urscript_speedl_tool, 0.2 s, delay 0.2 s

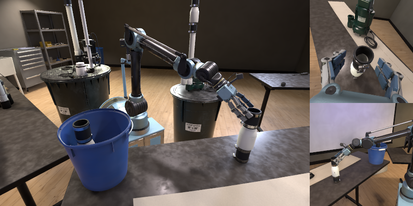R 408 349 659, 67 63 -40, -51 0 -86, 97. Camera 612, -1 41 91, 100 1 0

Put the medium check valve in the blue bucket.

speedl(in_tool([0.000, 0.000, 0.038, 0.00, 0.00, 0.00]), a=5)
rq_move(71)
